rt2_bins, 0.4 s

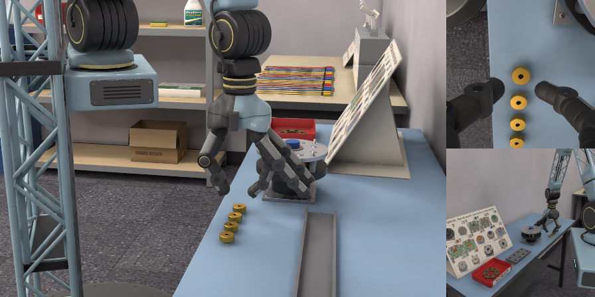R 281 -434 56, 1 0 -100, 91 -41 1, 33, tips 0 -30 176, 30 125 157, 0 26 177, -30 120 161. Camera 20 -1410 426, 22 93 -28, 97 -23 0

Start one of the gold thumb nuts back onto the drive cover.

0 128 128 106 128 128 128 199 128 128 128 128 128 128 128 128 128 128 128 128
